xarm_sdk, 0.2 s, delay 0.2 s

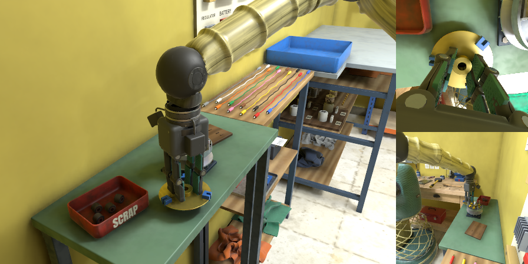R 701 -67 898, 1 0 -100, -57 -82 0, 28. Camera 473 424 1294, 33 -83 -46, -93 -37 -1
arm.set_servo_cartesian([700.8, -67.4, 898.3, -179.8, -0.5, -34.8])
arm.set_gripper_position(212)

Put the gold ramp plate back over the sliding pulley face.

arm.set_servo_cartesian([711.6, -77.8, 960.1, -179.7, -0.5, -35.8])
arm.set_gripper_position(184)
